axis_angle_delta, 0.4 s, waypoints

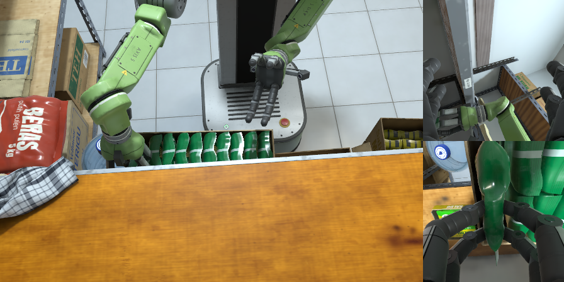R 595 -373 269, 19 -1 -98, 6 100 0, 8, tips 18 -12 147, 18 12 146, -18 12 146, -18 -11 146. L 486 -66 410, 81 -35 47, -48 7 88, 126, tips 18 71 147, 18 -71 147, -18 -70 146, -18 71 147. Camera 963 -159 1183, -43 -2 -90, 5 100 -5

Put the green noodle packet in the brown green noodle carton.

right position: 0.0 0.0 -2.4; rotation: -0.36 -0.93 -0.04 0.2; gripper: 0.6; thumb: 0.0 0.1 0.0; index: 0.0 -0.1 0.0; middle: 0.0 0.0 0.0; ring: 0.0 0.0 0.0
left position: 0.0 0.0 0.0; gripper: 12.5; thumb: 0.0 0.0 0.0; index: 0.0 0.0 0.0; middle: 0.0 0.0 0.0; ring: 0.0 0.1 -0.1
